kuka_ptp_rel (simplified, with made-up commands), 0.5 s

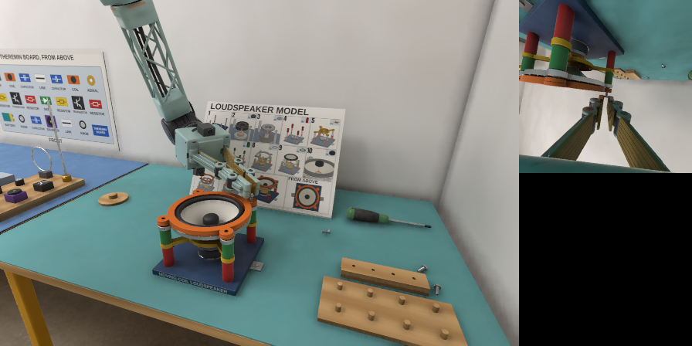R joints 8 53 104 -61 90 -20, 602 -384 142, -57 -80 -19, 81 -58 0, 9. Torso joints 19. Camera 95 -565 375, 89 27 -36, 30 -95 2

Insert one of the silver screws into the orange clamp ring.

PTP_REL {A1 0.01, A2 0.52, A3 -0.16, A4 0.00, A5 -0.09, A6 0.13}
GRIP(0.1)
